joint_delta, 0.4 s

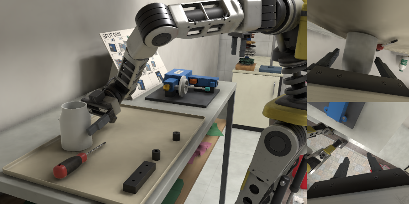R joints 93 65 -89 131 93 -92 4, 329 -229 172, 0 0 -100, 88 -48 0, 54. L joints 84 67 -129 91 32 -96 -39, 356 614 65, -8 94 -34, -100 -9 0, 108. Torso joints 468. Base. Camera -328 1050 391, 64 -70 -31, -74 -68 1

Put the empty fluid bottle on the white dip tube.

R501500501500501499500500 L496505506499493504495500 T498 B500500500
